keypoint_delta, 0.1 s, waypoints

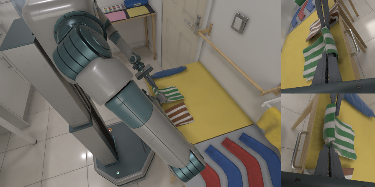R 59 828 606, 29 75 60, 82 -52 25, 3. L 28 828 719, 53 53 -66, -82 52 -24, 3. Base. Camera 1641, -7 77 63, 100 9 0

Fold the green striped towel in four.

R474519492517491505508493502 L476517492506499503512491504 B500500500
